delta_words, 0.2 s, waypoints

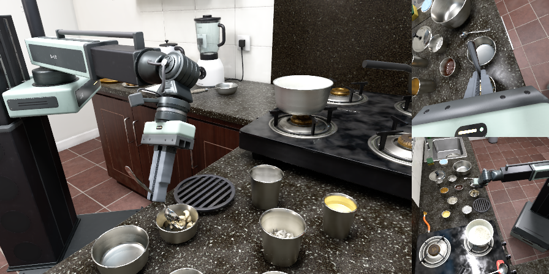R -112 333 473, -20 82 -54, -73 24 64, 6. Camera 429, -2 41 91, 100 5 0

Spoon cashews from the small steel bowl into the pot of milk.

R right 2 away 4 tipaway 0 close 6
